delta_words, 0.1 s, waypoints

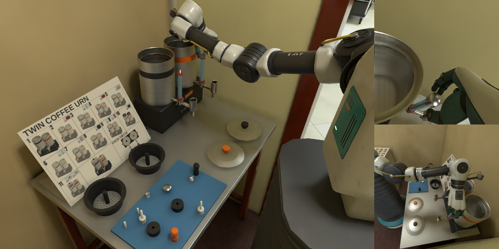R 71 527 1115, 0 100 0, 67 0 74, 34, tips 14 22 124, 24 71 125, 6 72 125, -10 41 65, -22 40 59. Base. Camera 833, 0 64 77, 100 -1 0

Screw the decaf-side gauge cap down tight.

R down 1 ccw 12 open 1t500500500i500501500m500500500r500499500l501499501 B500500500
